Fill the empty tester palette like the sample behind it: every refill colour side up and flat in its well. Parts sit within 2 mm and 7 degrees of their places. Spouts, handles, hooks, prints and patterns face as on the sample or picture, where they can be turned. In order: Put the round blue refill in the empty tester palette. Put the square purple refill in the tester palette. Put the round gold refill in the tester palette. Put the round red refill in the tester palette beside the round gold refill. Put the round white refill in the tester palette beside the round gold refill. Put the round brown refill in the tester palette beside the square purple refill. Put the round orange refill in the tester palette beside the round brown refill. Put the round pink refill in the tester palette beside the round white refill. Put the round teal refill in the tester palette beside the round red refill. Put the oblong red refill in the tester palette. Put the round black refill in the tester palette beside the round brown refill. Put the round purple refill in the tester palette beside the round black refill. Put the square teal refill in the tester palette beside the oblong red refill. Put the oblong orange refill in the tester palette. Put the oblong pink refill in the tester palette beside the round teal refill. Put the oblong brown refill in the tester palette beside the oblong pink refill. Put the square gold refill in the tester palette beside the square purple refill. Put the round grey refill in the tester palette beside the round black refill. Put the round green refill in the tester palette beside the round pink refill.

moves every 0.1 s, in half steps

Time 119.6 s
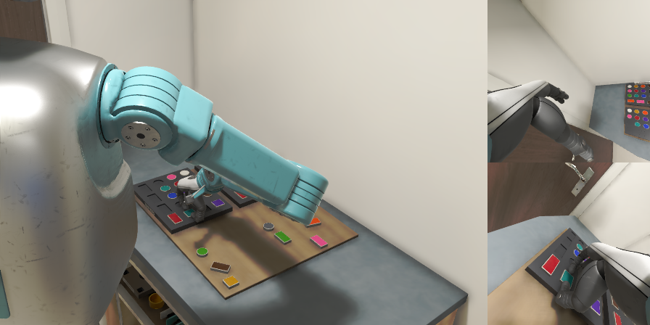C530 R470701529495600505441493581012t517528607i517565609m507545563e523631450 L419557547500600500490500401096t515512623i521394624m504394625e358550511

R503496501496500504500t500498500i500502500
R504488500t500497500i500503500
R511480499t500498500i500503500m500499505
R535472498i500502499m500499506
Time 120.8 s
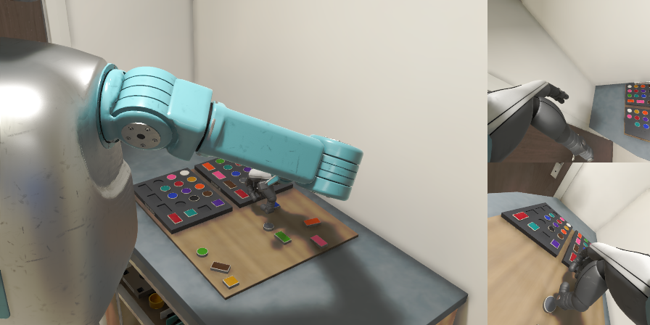C530 R512693527496600502450496587015t517526607i518568608m507544574e535614443 L419557547500600500490500401096t515512623i521394624m504394625e358550511

R614508496498518496500
R609514495498516496500
R598518495498514496500
R581520497496510497500e491516518
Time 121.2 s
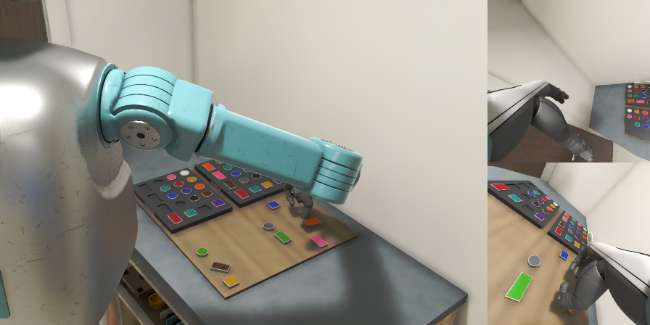C530 R535695526498600501461498592015t517526607i518568608m507544574e534615443 L419557547500600500490500401096t515512623i521394624m504394625e358550511

R564522497498508496500e492514520
R539520498498506496500
R520518499
R509512500
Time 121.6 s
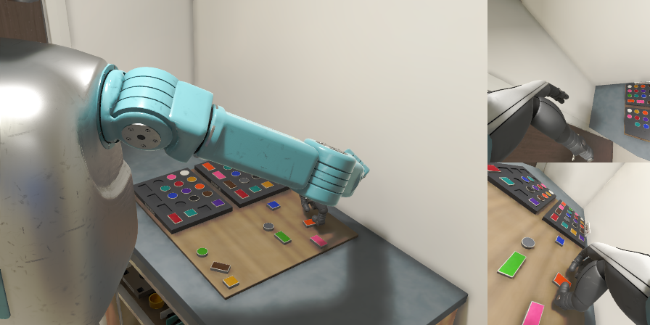C530 R545700526500600500465500594015t517526607i518568608m507544574e533618446 L419557547500600500490500401096t515512623i521394624m504394625e358550511

hold
hold
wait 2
R500506500
R499512503
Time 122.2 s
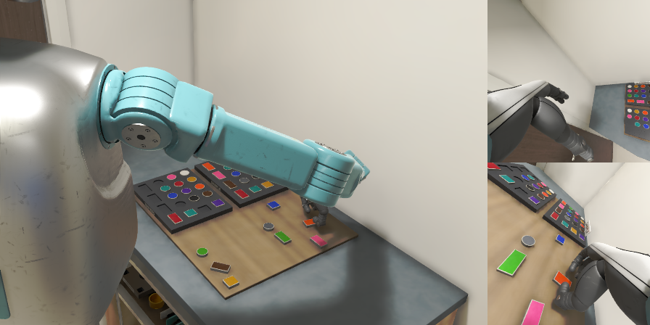C530 R545700526500600500465500594015t517526607i518568608m507544574e532619447 L419557547500600500490500401096t515512623i521394624m504394625e358550511

R499518503
R500518500
R500516500
R500510500
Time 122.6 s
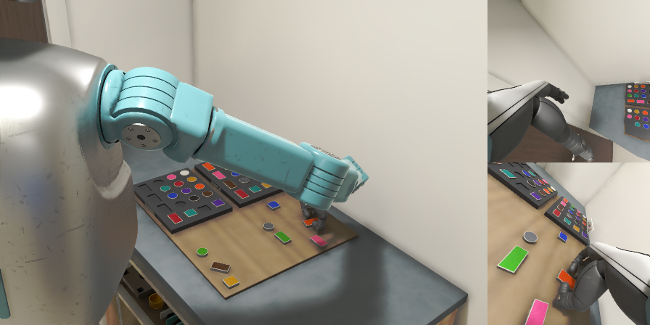C530 R545704526500600500465500594015t517526607i518568608m507544574e530621448 L419557547500600500490500401096t515512623i521394624m504394625e358550511

hold
hold
hold
Rt500505500i500495500
hold
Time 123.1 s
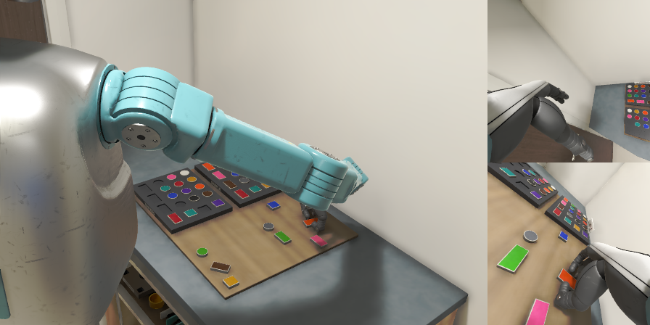C530 R545704526500600500465500594011t517528607i517566608m507544574e530622448 L419557547500600500490500401096t515512623i521394624m504394625e358550511

Ri500495500
Ri500495500
Rt500497499i500499499
Rt500500498i500498498m500500499
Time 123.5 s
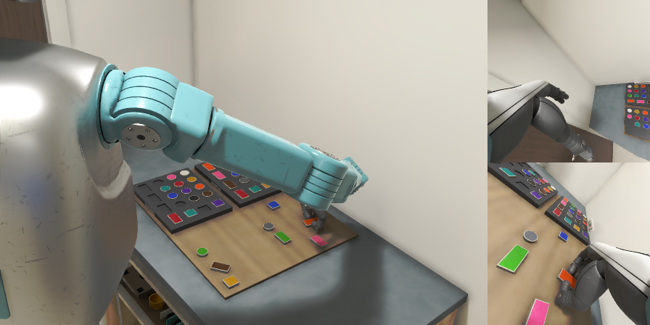C530 R545704526500600500465500594009t517529607i518563608m507544574e530621448 L419557547500600500490500401096t515512623i521394624m504394625e358550511

Rt500502498i500498498m500500497
Rt501504499i501496499
R498494501i501495499m500500497
R492486502t500504498i501494498m500500497
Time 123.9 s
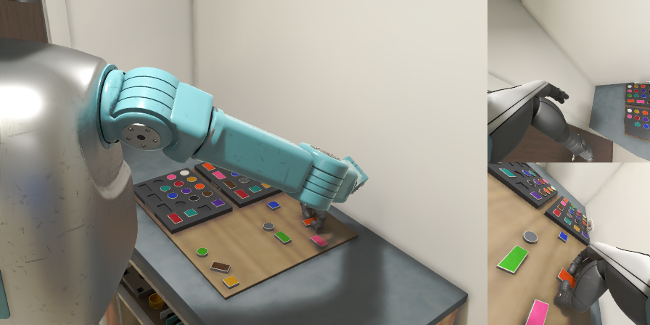C530 R544703526500600500465500594008t518530607i518562608m507544570e530621448 L419557547500600500490500401096t515512623i521394624m504394625e358550511

R479478506t500506497i501493497m500500497
R457472513500504500500m500500497
R437472518500512500500
R424476522500520500500m500500497
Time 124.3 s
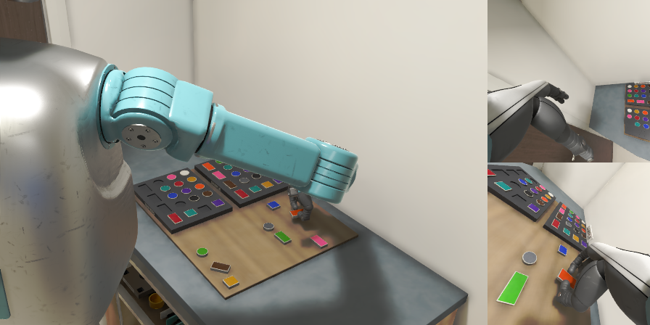C530 R535698529501600499470501595008t518530607i518562608m507544567e533616445 L419557547500600500490500401096t515512623i521394624m504394625e358550511

R416480524500524500500
R413484523500528500500m500500497e500500500
R413486523502530499500
R412490526502532499500
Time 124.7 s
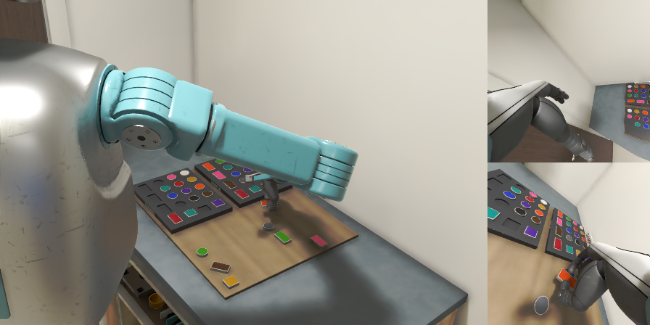C530 R516695534501600500489501599008t518530607i518562608m507544564e534616446 L419557547500600500490500401096t515512623i521394624m504394625e358550511

R405490530502536499500m500501499
R395492532502540499500
R392494534501540497500
R390494535501540497500
